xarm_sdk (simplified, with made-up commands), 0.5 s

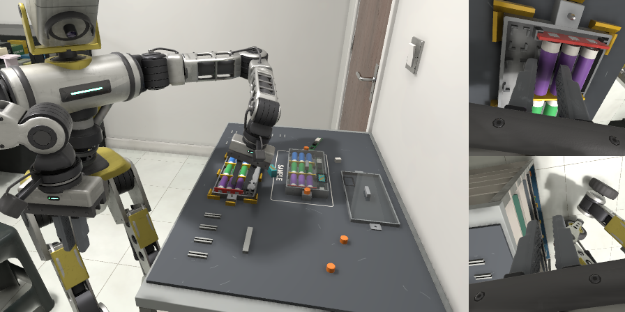R 400 -179 120, 0 0 -100, -77 -64 0, 15. L 360 262 37, -22 -16 -96, -79 -55 27, 22. Base. Camera 903 -313 516, -62 64 -45, 71 71 1
right.set_servo_cartesian([399.8, -179.1, 119.7, 180.0, 0.2, -50.3])
right.set_gripper_position(114)
left.set_servo_cartesian([360.3, 261.9, 36.6, 164.1, -0.5, -55.2])
left.set_gripper_position(170)
base.move(0.0, 0.0, 0.0)

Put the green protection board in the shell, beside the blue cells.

left.set_servo_cartesian([367.8, 276.6, 74.8, 164.7, -0.4, -53.7])
